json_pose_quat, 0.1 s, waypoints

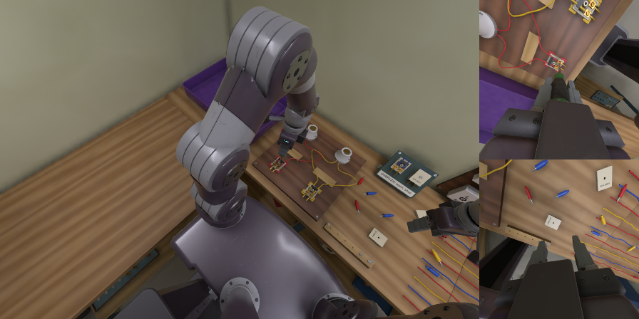R 422 -250 172, 1 -1 -100, 59 -81 1, 52. L 359 197 158, -1 0 -100, -95 -31 1, 30. Base. Camera -13 46 749, 34 34 -88, 71 -70 0
{"right": {"position": [0.422, -0.250, 0.172], "rotation": [0.004, 0.951, 0.308, 0.003], "gripper": 0.052}, "left": {"position": [0.359, 0.197, 0.158], "rotation": [0.002, 0.808, -0.589, -0.003], "gripper": 0.030}, "base": [0.000, 0.000, 0.000]}

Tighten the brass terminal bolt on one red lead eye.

{"right": {"position": [0.423, -0.249, 0.172]}, "left": {"position": [0.360, 0.198, 0.157], "rotation": [0.002, 0.771, -0.637, -0.003], "gripper": 0.021}}
